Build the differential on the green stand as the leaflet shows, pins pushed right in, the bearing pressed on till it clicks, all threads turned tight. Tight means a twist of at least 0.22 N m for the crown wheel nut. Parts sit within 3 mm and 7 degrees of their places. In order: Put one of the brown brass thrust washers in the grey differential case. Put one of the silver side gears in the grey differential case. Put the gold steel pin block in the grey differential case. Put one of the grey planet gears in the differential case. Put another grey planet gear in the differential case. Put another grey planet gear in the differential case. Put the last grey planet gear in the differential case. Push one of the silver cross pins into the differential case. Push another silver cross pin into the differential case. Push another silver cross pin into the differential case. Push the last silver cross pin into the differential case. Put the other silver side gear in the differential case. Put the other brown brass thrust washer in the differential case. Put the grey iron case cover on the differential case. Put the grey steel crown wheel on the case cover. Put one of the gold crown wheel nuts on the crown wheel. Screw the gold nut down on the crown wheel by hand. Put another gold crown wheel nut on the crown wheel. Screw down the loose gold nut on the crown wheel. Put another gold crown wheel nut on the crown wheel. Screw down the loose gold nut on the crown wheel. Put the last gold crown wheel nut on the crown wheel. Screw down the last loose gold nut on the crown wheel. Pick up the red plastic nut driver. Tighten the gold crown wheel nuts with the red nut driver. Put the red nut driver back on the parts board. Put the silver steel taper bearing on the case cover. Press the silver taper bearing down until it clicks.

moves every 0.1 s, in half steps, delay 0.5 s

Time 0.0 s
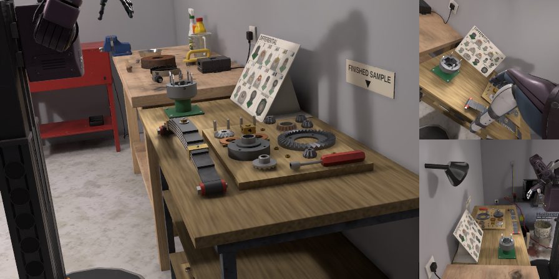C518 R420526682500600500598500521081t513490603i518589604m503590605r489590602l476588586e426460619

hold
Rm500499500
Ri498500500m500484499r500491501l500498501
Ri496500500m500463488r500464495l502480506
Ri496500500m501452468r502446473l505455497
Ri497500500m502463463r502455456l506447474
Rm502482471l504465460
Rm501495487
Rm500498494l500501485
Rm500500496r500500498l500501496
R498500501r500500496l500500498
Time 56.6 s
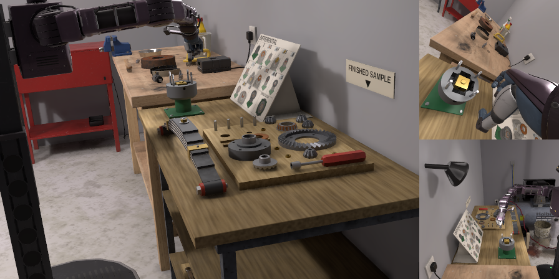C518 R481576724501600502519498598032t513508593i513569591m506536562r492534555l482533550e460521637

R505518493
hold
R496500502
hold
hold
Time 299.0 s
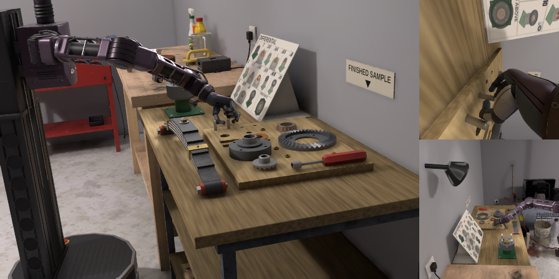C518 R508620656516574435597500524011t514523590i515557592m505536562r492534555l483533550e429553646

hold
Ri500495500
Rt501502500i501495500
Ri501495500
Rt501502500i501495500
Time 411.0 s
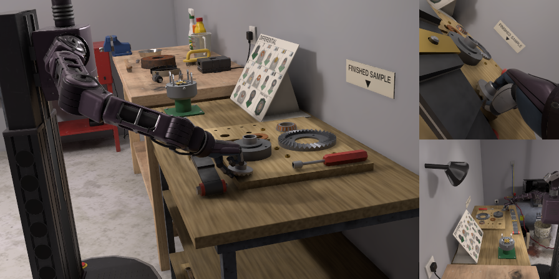C518 R508620551529595513586469541002t513529603i514550603m506537555r492534549l482534544e417562551

hold
hold
R501494502
R501488502
R504482503
R505478506
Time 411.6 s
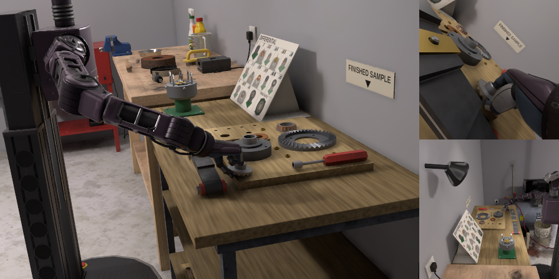C518 R508620551529595513586469541002t513529603i514550603m506538554r492536547l482535543e417562551

R511480508
R514482511
R517482512
R516484510
hold
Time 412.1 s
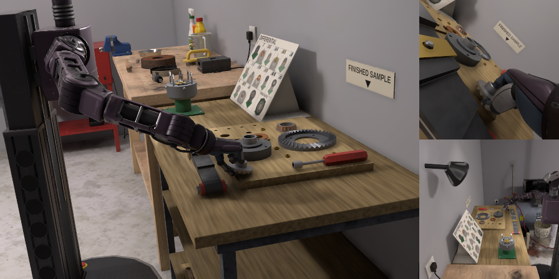C518 R509618551528595513586469541002t513529603i514550603m506538553r492536547l482535543e417562551

hold
hold
hold
hold
hold
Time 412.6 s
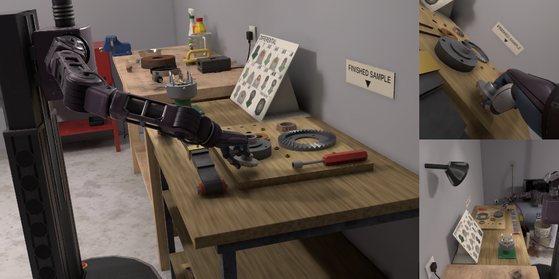C518 R513614553528595513586469541002t513529603i514550603m506538553r492536547l482535543e420561552

R497480504t502511496i501495499
R498464505
R496452506
R496448511500498500500
R493438519
R491428528502496499500
R490418534501494497500
R490412538499494498500
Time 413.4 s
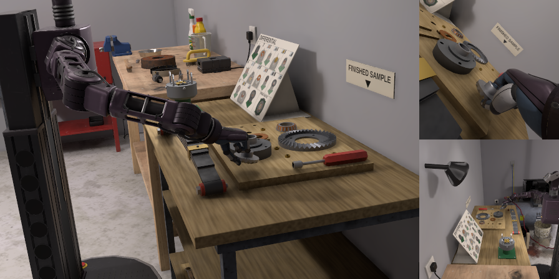C518 R513611554528595513586469541002t513530603i514550604m506538553r492536547l482535543e419560551

R488412544500494500500
R486416549502494499500
R485428561502492499500
R481442571500490500500
R478462584499486498500
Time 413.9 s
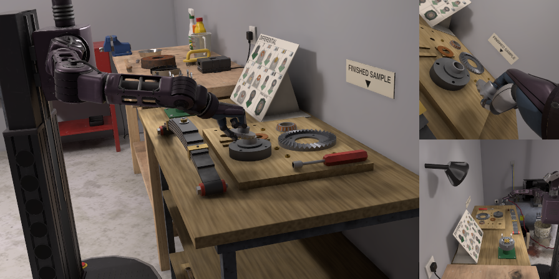C518 R511593560528595514584469544002t513530603i514550604m506538553r492536547l482535543e414553549

R476478589501486497500
R475490592502486499500
R474496594502486499500
R476498594502486499500
R476498594502486499500
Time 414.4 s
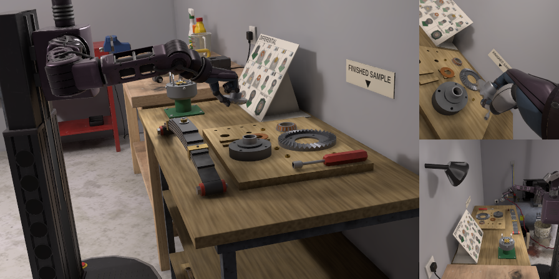C518 R507576574527595515581469550002t513530603i514550604m506538553r492536547l482535543e412550548

R474498594499486498500e520496504
R476498594499486498500e526496508
R474496594501486497500e529498510
R474496594502486499500
R475496592502486499500
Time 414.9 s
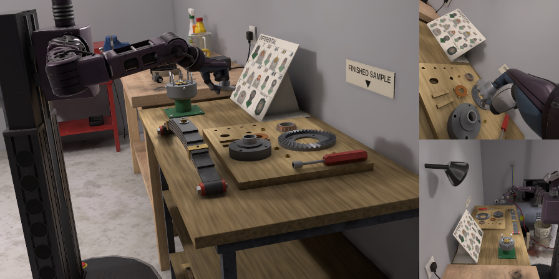C518 R502574595526595519575468558002t513530603i514550604m506538553r492536547l482535543e413550548

R475498592500486500500
R475498592500486500500
R475496592501486497500
R474496594501486497500
R474498594501486497500
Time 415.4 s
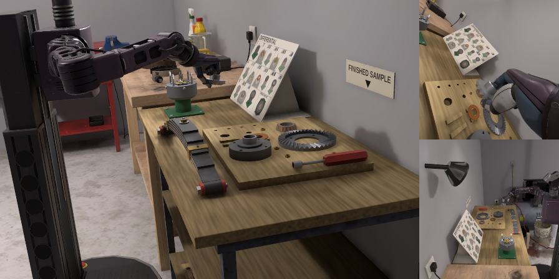C518 R495574622525594522566467568002t513530603i514550604m506538553r492536547l482535543e422550552

R474498594500488500500
R475498592500488500500e557502546
R475498592502486499500e556498553
R475496592501486497500
R473496593501486497500
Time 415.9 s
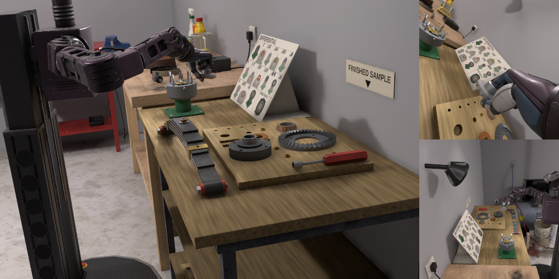C518 R489574645523594525556466575002t513530603i514550604m506538553r492536547l482535543e436552560

R473498593499486498500
R475498592500486500500
R473498593502486499500
R475498592502488499500
R475496592501488497500
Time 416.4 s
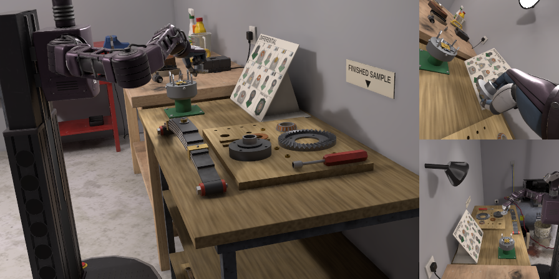C518 R483574669520594528547466581002t513530603i514550604m506538553r492536547l482535543e452552575

R473496593501486497500e530496581
R473498593501486497500e525496584
R473498593502486499500e520498584
R473500593502486499500e515502586
R474506590501486497500e509502589
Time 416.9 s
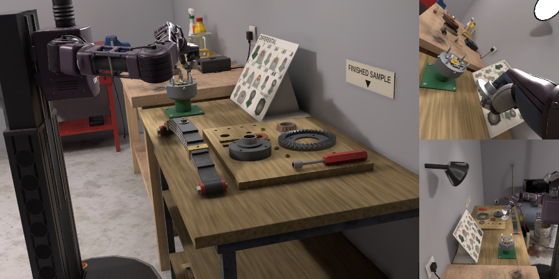C518 R477574692517594530537466586002t513530603i514550604m506538553r492536547l482535543e463554595

R474514590501488497500e504506587
R474522585499488498500
R478524579502488499500
R483524561502490499500
R488520544502494499500
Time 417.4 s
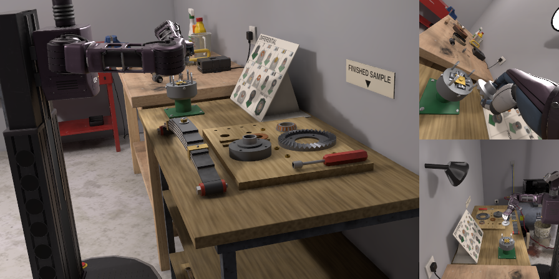C518 R471575716514594532525465590002t513530603i514550604m506538553r492536547l482535543e468553618

R493510521
hold
hold
hold
hold
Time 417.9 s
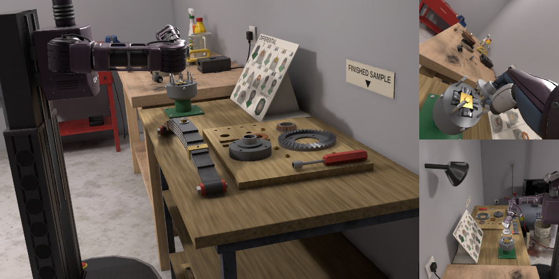C518 R466581736512594533516465592002t513530603i514550604m506538553r492536547l482535543e467557634

hold
R497498499t503511496i500495499
hold
hold
R497498499
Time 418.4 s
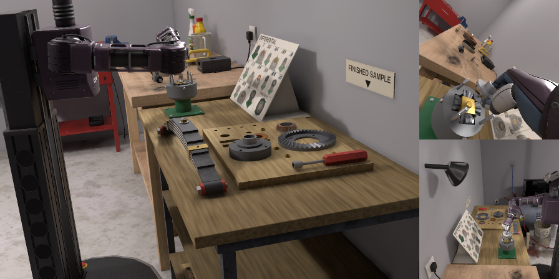C518 R465582738512593534515465592002t513530603i514550604m506538553r492536547l482535543e466557635

hold
hold
R498514501
R499530503499500498500
R497540504498500496500t500511496i501494498
R497538504
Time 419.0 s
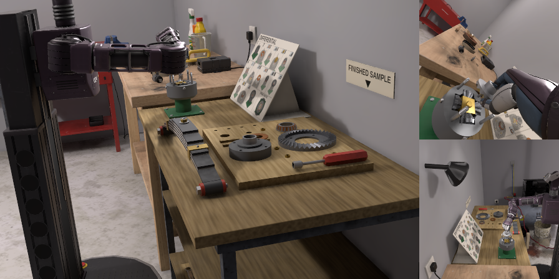C518 R465582737512593534515465592002t515530603i513551604m506538553r492536547l482535543e467557635

R496530502
R498520501
R498512501
R498512501t501508497i500496499
R495506498499498507500t500503499i500499500
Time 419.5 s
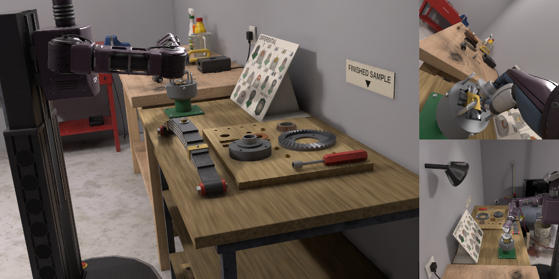C518 R465589738513594533515465593002t514530603i514551604m506538553r492536547l482535543e466562636

R494496496496494515500t500499500i500501500
R496492495495496513500
R496494495493498508500e504476500
R497496495488500503500t500500499i500501500
R497496495487500502500t500497500i500504500
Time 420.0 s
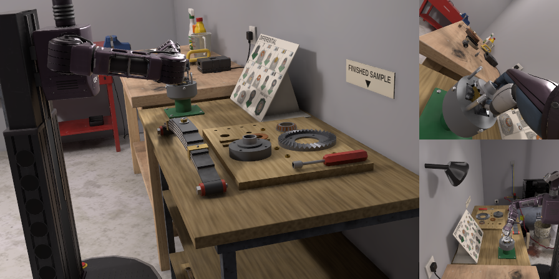C518 R465594738511594533515466593002t514530603i514551604m506538553r492536547l482535543e465565635

R497498495487500502500i500504500
R497498495489500501500t500495500i500504500m500500501r500500501l500500501
R497498499492500502500t500494500i500505500m500499504r500500503l500499503
R499500503494500501500t499493501i499504501m500498506r500499503
R499500503t499496501i499503501m500499506r500498506l501498504
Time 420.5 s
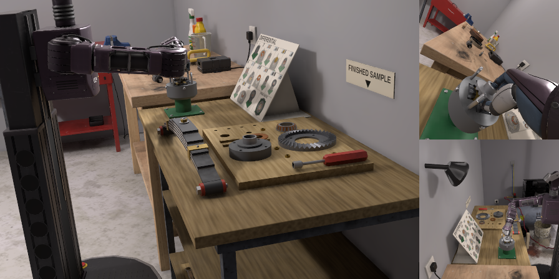C518 R464593737504597525516474595007t513526603i514555605m506538553r492536547l482535543e466559636

Ri499500501m500500505r500499504l500500503
Rt500501500m500501504
Rr500500502l500500501
Rl500500501
hold
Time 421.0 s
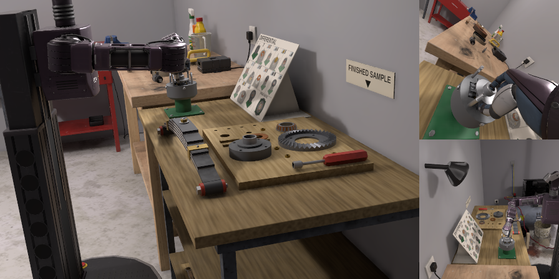C518 R464593736503598519516481597018t513518604i513561605m506536558r492535551l482534546e466557638

Rr500500501l500500501
Rl501499502
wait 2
R498490501
R498480501
R498474501
R498472501
R496464502
R496458502e502460499
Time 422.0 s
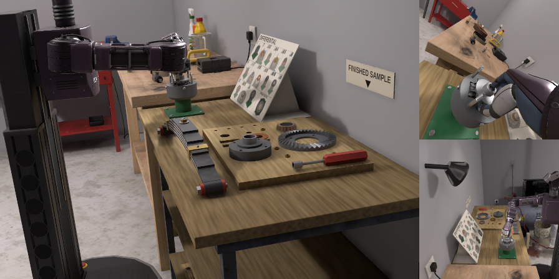C518 R464593736503598519516481597018t513518604i513561606m506537562r492534555l482533550e466557638

R498460501
R497468499e500460500
R497482499e500472496
hold
hold
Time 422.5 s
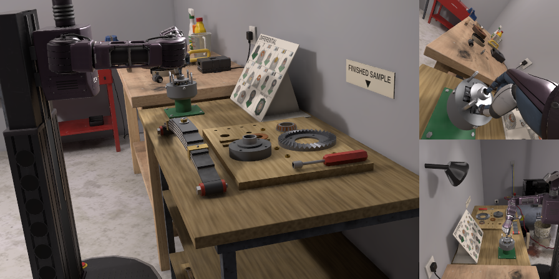C518 R464586736503598519516481597018t513518604i513561606m506537562r492534555l482533550e466553638

hold
hold
hold
hold
hold
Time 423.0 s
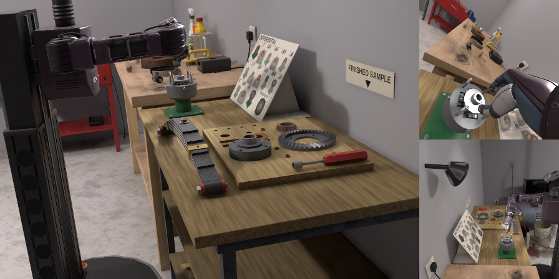C518 R464580736503598519516481597018t513518604i513561606m506537562r492534555l482533550e466545638

hold
Rt500499500i500501500
Rt500493501i500508501
Rt500483501i500518500
Rt500475500i500524499
Rt500477498i500521497
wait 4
R508500485500504500500t500507501i500492499
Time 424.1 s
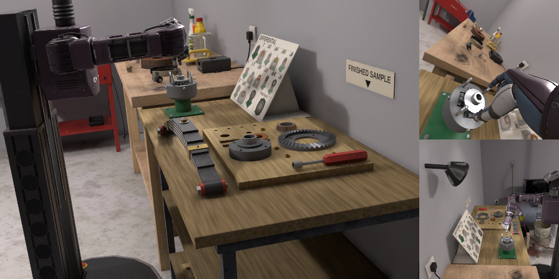C518 R464580736503598519516481597053t513496605i512585605m506537562r492534555l482533550e466545638

R517500465498510501500t500511497i500488494
R529498440497518504500t500512494i500488492
R538498422497524504500t500512488i500489487
R546498407496528502500t501512488i501490491
R548500401495528503500t501512492i501489495
